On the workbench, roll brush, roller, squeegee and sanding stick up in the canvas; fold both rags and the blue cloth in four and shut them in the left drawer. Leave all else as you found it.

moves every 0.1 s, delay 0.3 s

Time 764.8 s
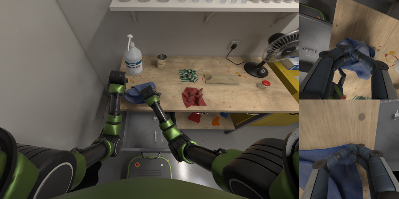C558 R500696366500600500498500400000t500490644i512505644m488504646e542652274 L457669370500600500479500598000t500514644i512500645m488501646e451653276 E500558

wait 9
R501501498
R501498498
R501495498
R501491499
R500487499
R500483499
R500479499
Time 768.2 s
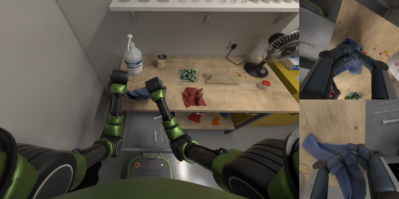C558 R509674365500600503496503400000t500491644i512505644m488504646e543652274 L459662368498600505468495595000t500514644i512501645m488501646e453653276 E500558

R517474498503502499500 L509478496504495502500
R518474498504503499500 L508478496504495502500
R517473499504502499500 L508478497504495502500
R517473499504502500500 L508478497503495502500
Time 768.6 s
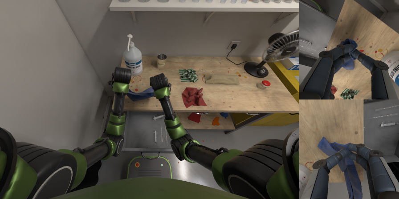C558 R515665365500600506495506400000t500491644i512505644m488504646e544652275 L462655367496600509462491592000t500514644i512501645m488501646e455652277 E500558

R517473499504502499500 L508477497504496502500
R517473499504503499500 L508478496504496502500
R516473498504503499500 L507478496504496502500
R516473498505503499500 L506478495504496502500
